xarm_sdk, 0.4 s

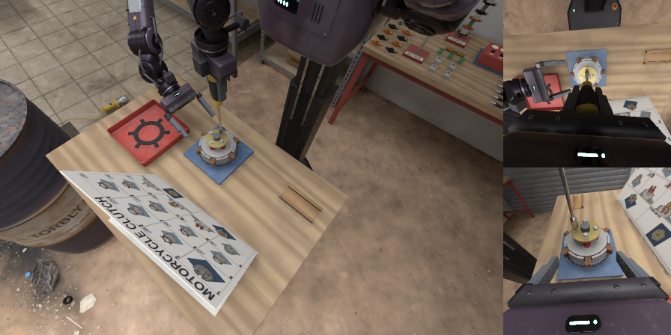R 340 -178 937, 0 84 -54, 100 0 0, 110. L 315 -92 1112, 1 0 -100, 16 99 0, 29. Base. Camera 611 255 1539, -38 -28 -88, -65 76 4
right.set_servo_cartesian([340.4, -178.3, 936.7, 179.9, -57.3, 90.0])
right.set_gripper_position(846)
left.set_servo_cartesian([314.7, -91.6, 1111.8, -179.9, 0.3, 170.7])
left.set_gripper_position(225)
base.move(0.0, 0.0, 0.0)

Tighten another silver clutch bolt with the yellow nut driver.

right.set_servo_cartesian([340.4, -178.6, 936.7, 180.0, -57.3, 89.9])
left.set_servo_cartesian([315.1, -94.0, 1111.6, -179.9, 0.3, 221.9])
left.set_gripper_position(2)
base.move(0.0, 0.1, 0.0)
